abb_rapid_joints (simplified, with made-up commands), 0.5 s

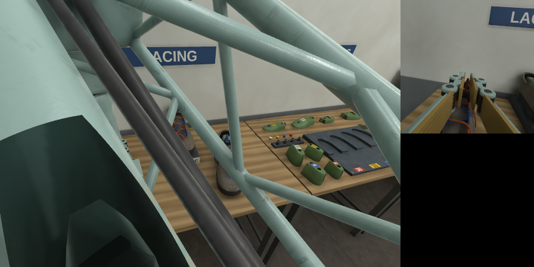R joints -26 59 124 18 -92 2, 903 309 166, 99 14 -1, 14 -99 -2, 12. Torso joints 162. Camera 305 176 585, 79 -25 -56, -28 -96 3
MoveAbsJ [-25.9,58.6,124.4,17.7,-92.4,2.3], v10, fine, tool0;
g_MoveTo 12.0;
Set_torso [162.4];

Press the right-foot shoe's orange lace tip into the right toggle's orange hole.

MoveAbsJ [-27.0,56.8,129.4,18.8,-95.6,3.4], v100, fine, tool0;
g_MoveTo 52.0;
